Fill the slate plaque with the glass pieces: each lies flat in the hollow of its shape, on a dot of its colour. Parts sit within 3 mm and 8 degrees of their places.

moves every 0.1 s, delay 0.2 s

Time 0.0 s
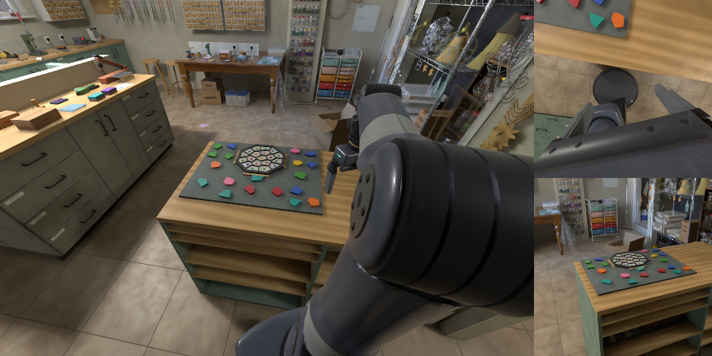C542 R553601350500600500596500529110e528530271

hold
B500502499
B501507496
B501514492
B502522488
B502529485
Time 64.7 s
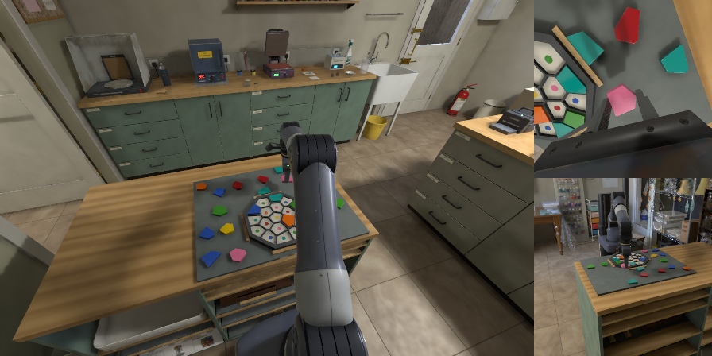C542 R519657418500600501498499600046e523566340

R489499439500485500500
R489499439499485500500
R489500439499485500500
R489502443499486500500
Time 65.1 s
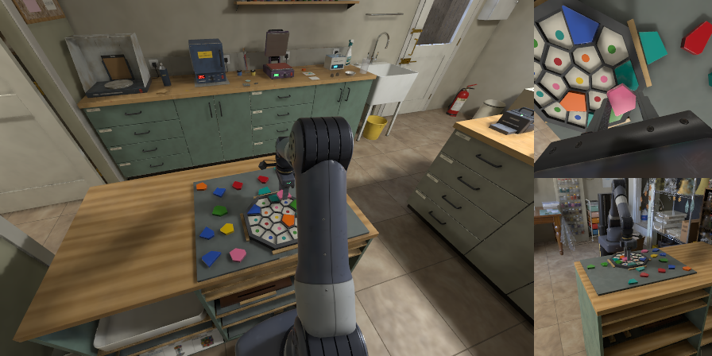C542 R513657389500600501473499596046e521546319

R491505448499487500500
R493506459499490500500
R496506475499494500500
R498506487500497500500
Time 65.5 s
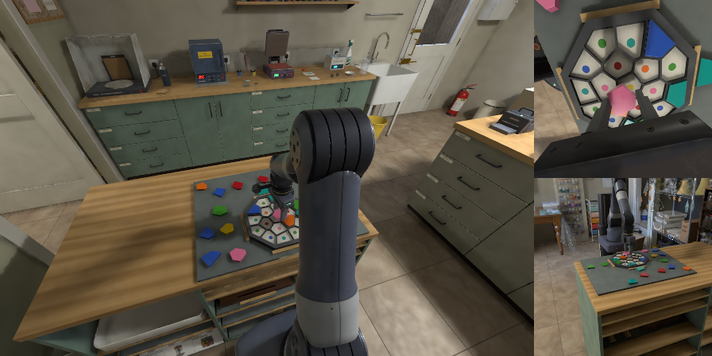C542 R509658366500600500454500589046e520539306

R500506495
R500504499
hold
hold
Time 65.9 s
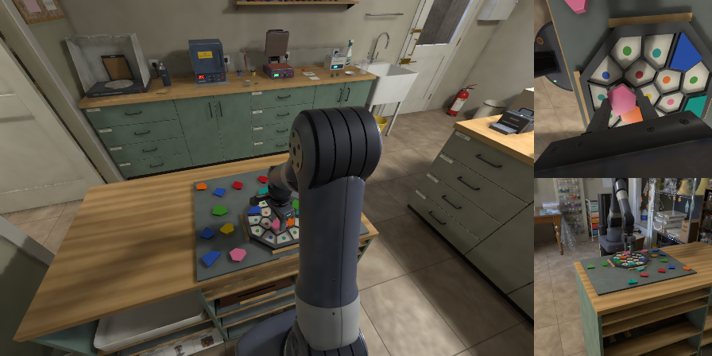C542 R508661361500600500450500587046e519539306

hold
R501501500
R501504500
R501505500
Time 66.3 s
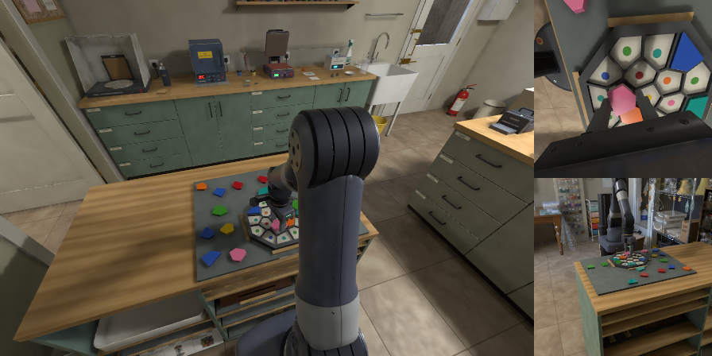C542 R508661361500600500450500587046e519539306

R500504499500499501500
R500504499
R501504500500500500500
R501504500
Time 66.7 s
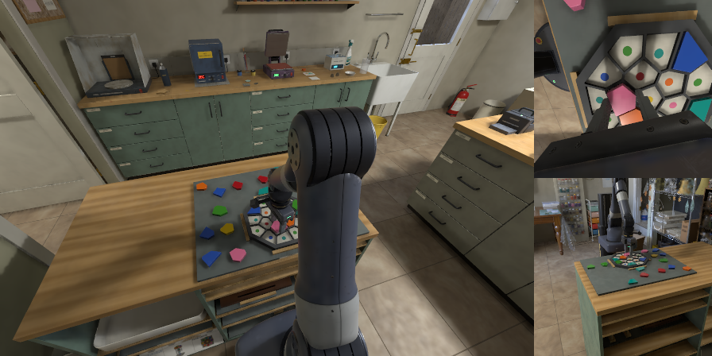C542 R508663361499600500450500586046e519540307

R500503500
R500502499
hold
hold
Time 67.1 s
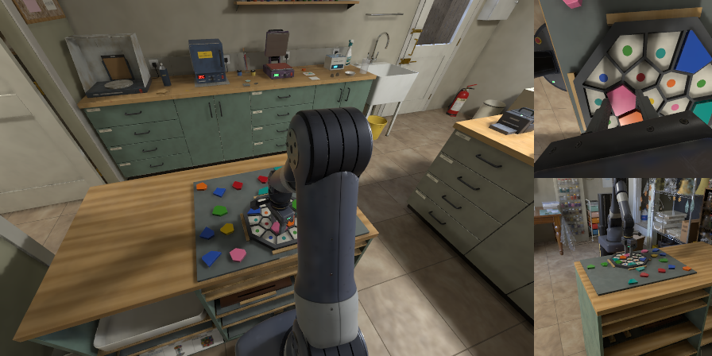C542 R508665361499600500450500587046e519541309

hold
R501500500500500500510
R501500500500500500506
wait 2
R500499499
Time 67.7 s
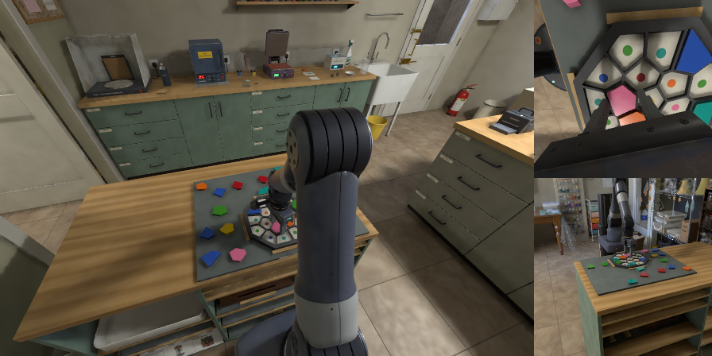C542 R508665361499600500450500587056e519541309

hold
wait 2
R501496500
R500491500500500500507
R497486499500499500500
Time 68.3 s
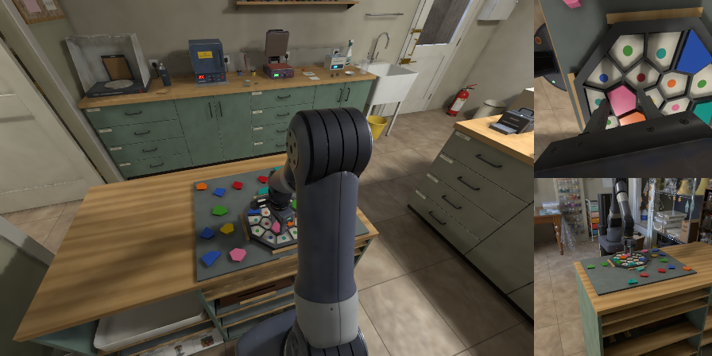C542 R508664361499600500450500587052e519540308

R491484498500497500500
R478486498500493500500
R463490497500489500500
R448494496500485500500
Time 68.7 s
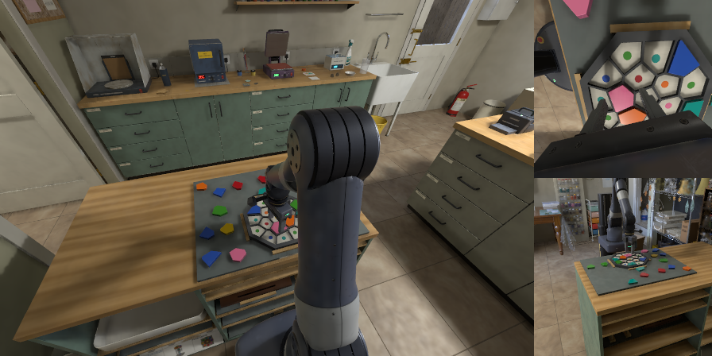C542 R505659361499600500447500585059e519539305

R439498494500482500500
R434500494500480500500
R435500494500481501500
R434501494500481501500
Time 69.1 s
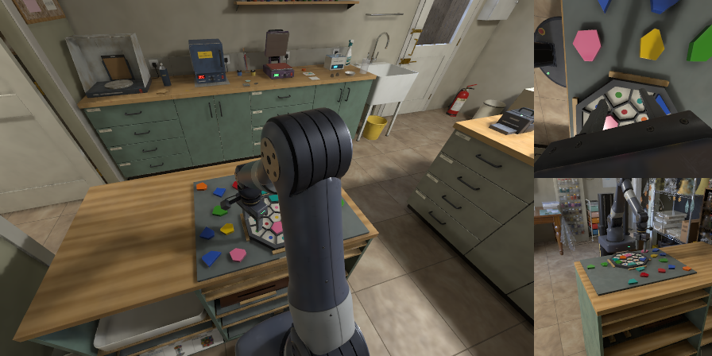C542 R479657358501600500426500567059e507540304

R435502494500480501500
R445504495499483500500
R457505496500487500500
R472506498500492501500
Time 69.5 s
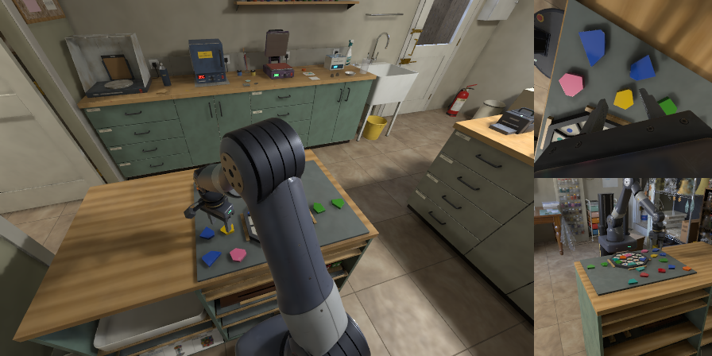C542 R454658356501600500411501546059e497544306

R486506499500496501500
R496504500500498501500
R500502500
R502501500
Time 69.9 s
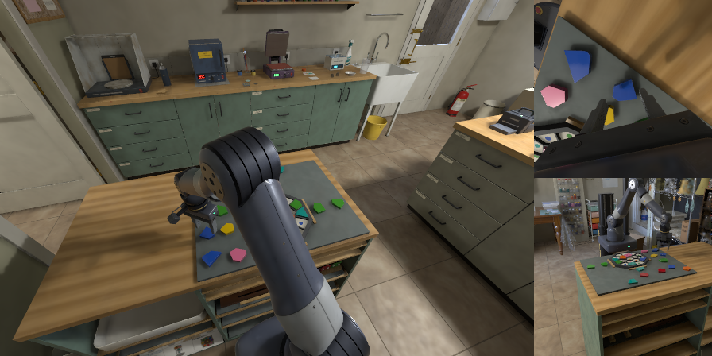C542 R444661355501600500407501537059e489549308

hold
hold
hold
hold
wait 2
